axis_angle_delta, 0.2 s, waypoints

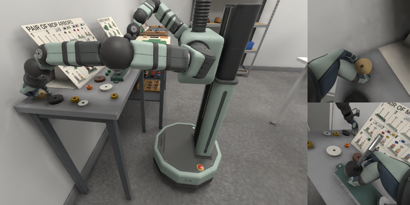R 446 61 885, -10 38 -92, 96 27 1, 33, tips 13 8 105, 13 69 105, 5 38 52, -9 36 47. L 722 282 832, 13 -47 -87, -96 -27 0, 30, tips 13 -10 104, 12 -68 105, 5 -37 55, -8 -34 50. Base. Camera 177 740 1150, 9 -81 -57, -99 -11 0

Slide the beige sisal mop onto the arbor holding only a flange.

right position: 0.0 0.0 0.0; rotation: -0.26 -0.18 0.95 0.2; gripper: 3.4; thumb: 0.0 -0.1 0.0; index: 0.0 0.1 0.0; middle: 0.0 0.0 0.1; ring: 0.0 -0.1 0.1
left position: -0.3 0.6 1.8; rotation: -0.34 0.15 -0.93 0.1; gripper: 1.6; thumb: 0.0 -0.9 -0.1; index: 0.2 0.9 -0.1; middle: 0.0 0.0 -0.1; ring: 0.0 -0.1 -0.2
base: 0.0 0.0 0.0
